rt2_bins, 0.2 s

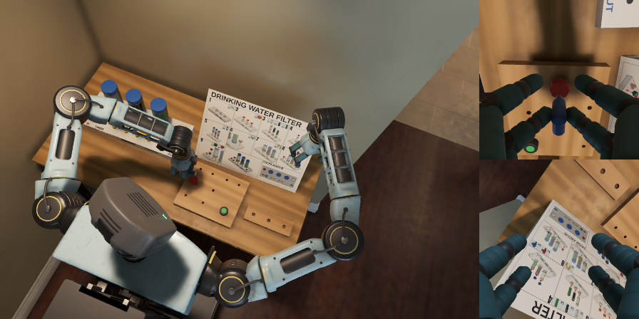R 522 -313 309, 0 0 -100, -64 77 0, 60, tips 19 -38 131, 19 38 131, -19 38 131, -19 -38 131. L 399 62 123, 0 -1 -100, 100 -1 0, 28, tips 18 22 131, 19 -23 131, -19 -13 130, -19 13 130. Base. Camera -33 -218 1322, 41 9 -91, 36 -93 8

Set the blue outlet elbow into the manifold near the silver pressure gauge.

0 128 128 128 128 128 128 119 128 128 128 128 128 128 128 128 128 128 128 128 152 158 132 129 129 131 191 128 128 128 128 128 128 128 128 128 128 128 128 128 128 128
